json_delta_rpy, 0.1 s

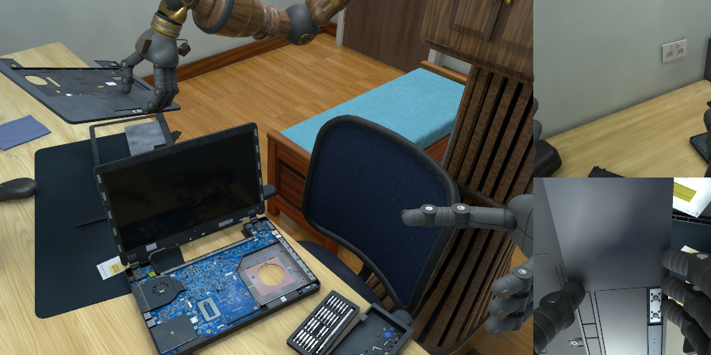R 657 -480 1028, 46 -12 -88, -28 92 -27, 60, tips 0 -39 145, 23 38 146, 0 38 147, -23 38 147. L 662 253 1162, 91 -41 -7, -42 -89 -19, 126, tips 0 76 145, 23 -74 147, 0 -74 147, -23 -74 147. Camera 1008 369 1513, -50 -60 -63, -77 64 0

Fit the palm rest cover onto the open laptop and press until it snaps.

{"right": {"position": {"x": 9.2, "y": 17.9, "z": 11.2}, "rotation": {"roll": 1.1, "pitch": -1.1, "yaw": -2.1}, "grip": 0.35}}
